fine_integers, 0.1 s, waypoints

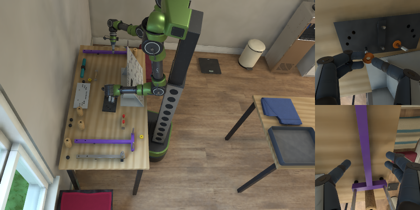R 489 -378 877, 3 -7 -100, 31 -95 8, 77, tips 0 -47 146, 12 48 147, -12 47 147. L 319 166 878, 1 -8 -100, 0 -100 8, 13, tips 0 17 129, 12 -14 130, -12 -14 130. Base. Camera -19 1259 2446, 0 -59 -81, -97 -19 15
48882,-37849,87745,30293,4757,218,7710,0,-4677,14561,1152,4828,14682,-1151,4659,14667,31908,16570,87799,30658,-49,122,1331,0,1654,12852,1152,-1393,13022,-1151,-1381,13012,0,0,0

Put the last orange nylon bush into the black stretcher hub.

48844,-37920,87731,30288,4890,246,7978,0,-4854,14559,1152,4791,14685,-1151,4777,14666,31733,16572,87565,30648,-58,86,123,0,1398,12766,1151,-1195,12902,-1151,-1086,12892,-1,11,-1
